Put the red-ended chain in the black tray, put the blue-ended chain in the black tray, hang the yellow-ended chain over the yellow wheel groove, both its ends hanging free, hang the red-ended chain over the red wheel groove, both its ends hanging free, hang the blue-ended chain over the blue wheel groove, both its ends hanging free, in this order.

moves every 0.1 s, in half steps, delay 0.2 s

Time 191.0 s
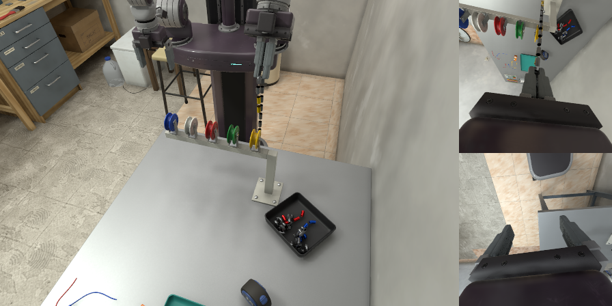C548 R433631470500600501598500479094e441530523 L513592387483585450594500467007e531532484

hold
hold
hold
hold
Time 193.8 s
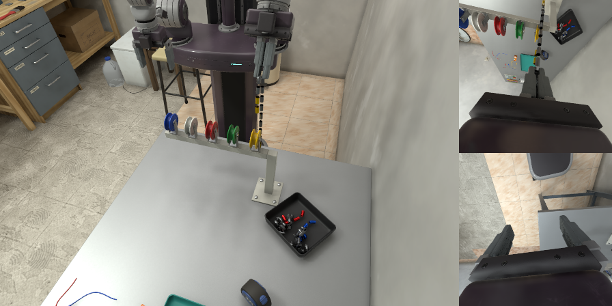C548 R433631470500600501598500479094e441530523 L513592387483585450594500467007e531532484

hold
hold
hold
hold
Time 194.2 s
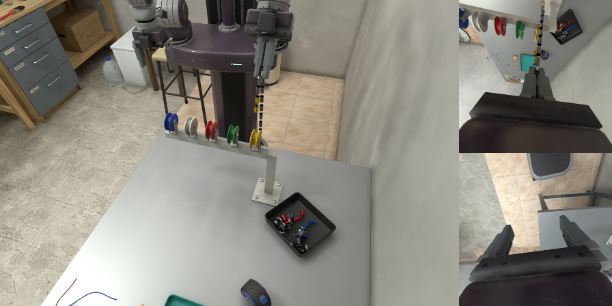C548 R433631470500600501598500479094e441530523 L513592387483585450594500467007e531532484

hold
hold
hold
hold
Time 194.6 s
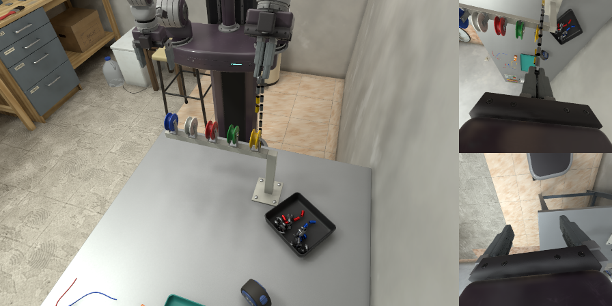C548 R433631470500600501598500479094e441530523 L513592387483585450594500467007e531532484

hold
hold
hold
hold
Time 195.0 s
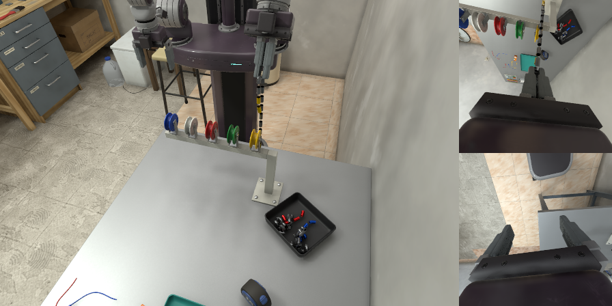C548 R433631470500600501598500479094e441530523 L513592387483585450594500467007e531532484

hold
hold
hold
hold
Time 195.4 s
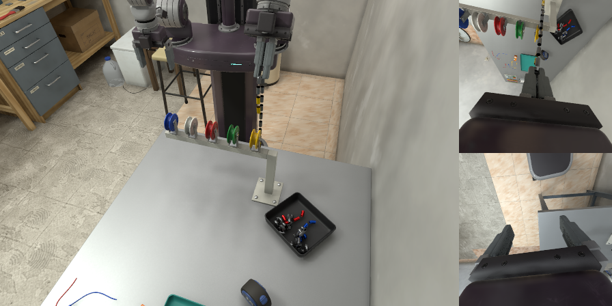C548 R433631470500600501598500479094e441530523 L513592387483585450594500467007e531532484

hold
hold
hold
hold
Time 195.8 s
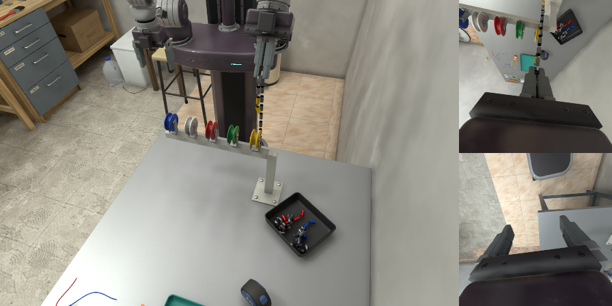C548 R433631470500600501598500479094e441530523 L513592387483585450594500467007e531532484

hold
hold
hold
hold
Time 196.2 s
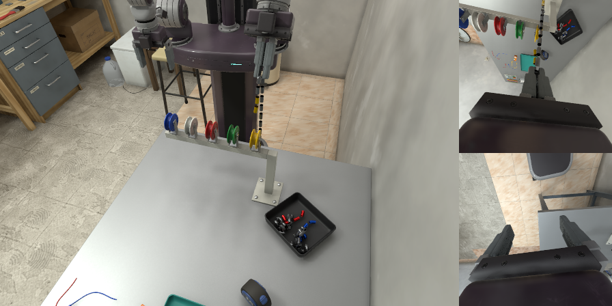C548 R433631470500600501598500479094e441530523 L513592387483585450594500467007e531532484

hold
hold
hold
hold
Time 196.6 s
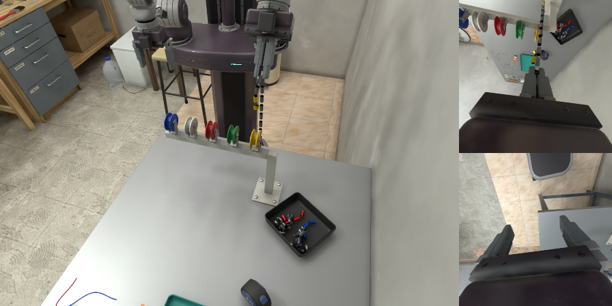C548 R433631470500600501598500479094e441530523 L513592387483585450594500467007e531532484

hold
hold
hold
hold
